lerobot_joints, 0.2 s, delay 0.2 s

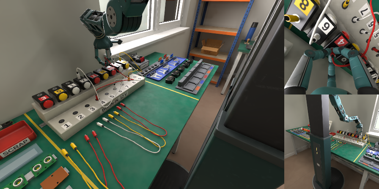R joints 11 30 61 -36 -73 -113, 553 -159 146, 1 0 -100, -28 96 0, 6, tips 0 -9 149, 11 6 151, -10 6 151. Torso joints 830. Base. Camera -50 304 442, 48 -66 -58, -80 -60 2
{"j1.pos": 11.4, "j2.pos": 29.8, "j3.pos": 61.3, "j4.pos": -36.3, "j5.pos": -73.3, "j6.pos": -112.6, "grip.pos": 4, "thumb_x.pos": 0.0, "thumb_y.pos": -8.9, "thumb_z.pos": 149.1, "index_x.pos": 11.0, "index_y.pos": 6.3, "index_z.pos": 150.6, "middle_x.pos": -10.1, "middle_y.pos": 5.8, "middle_z.pos": 150.5, "t1.pos": 829.9, "forward.pos": 0.0, "left.pos": 0.0, "turn_left.pos": 0.0}

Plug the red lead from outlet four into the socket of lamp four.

{"j1.pos": 11.4, "j2.pos": 30.8, "j3.pos": 56.7, "j4.pos": -37.0, "j5.pos": -70.6, "j6.pos": -110.4, "grip.pos": 7, "thumb_x.pos": 0.0, "thumb_y.pos": 6.5, "thumb_z.pos": 139.1, "index_x.pos": -14.5, "index_y.pos": -8.4, "index_z.pos": 131.2, "middle_x.pos": 15.3, "middle_y.pos": -8.8, "middle_z.pos": 131.1, "t1.pos": 829.3, "forward.pos": 0.1, "left.pos": 0.0, "turn_left.pos": 0.0}
